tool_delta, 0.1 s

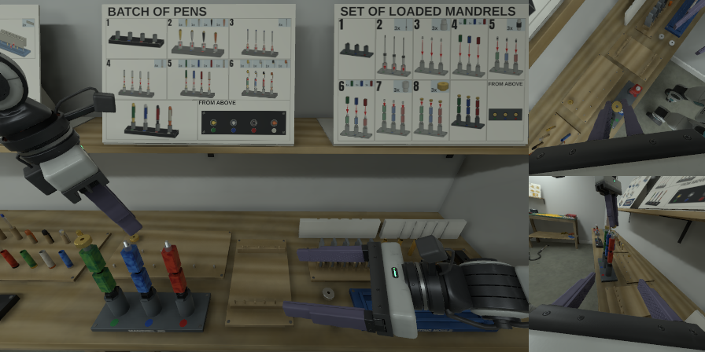R 60 367 259, -89 34 29, 31 0 95, 100. L -243 287 317, 20 96 21, 70 1 -71, 24. Base. Head 4 31. Camera 1367, 0 52 86, 100 0 0

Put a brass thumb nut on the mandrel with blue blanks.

R500500500500500500500 L486507493499499500490 B500500500
